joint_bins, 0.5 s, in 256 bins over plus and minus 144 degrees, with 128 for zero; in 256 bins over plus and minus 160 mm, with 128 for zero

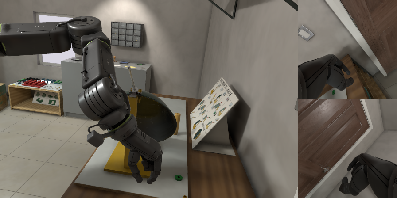R joints 84 63 -56 113 42 -65 50, 602 -278 509, 64 0 -77, 77 0 64, 11, tips 14 23 91, 14 56 92, 5 36 62, -8 34 55, -17 33 50. L joints 107 56 -124 97 56 -64 90, 587 358 210, 1 2 -100, -81 -58 -2, 2, tips 13 -28 103, 13 -50 104, 5 -37 62, -8 -34 55, -18 -33 49. Torso joints 784. Base. Camera 823 33 538, -57 76 -33, 78 62 8

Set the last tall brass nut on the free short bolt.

128 128 128 128 128 128 128 34 128 128 128 128 128 128 128 128 128 128 128 128 128 128 128 115 124 129 109 126 136 132 28 128 128 128 128 128 128 128 128 128 128 128 128 128 128 128 128 128 128 128
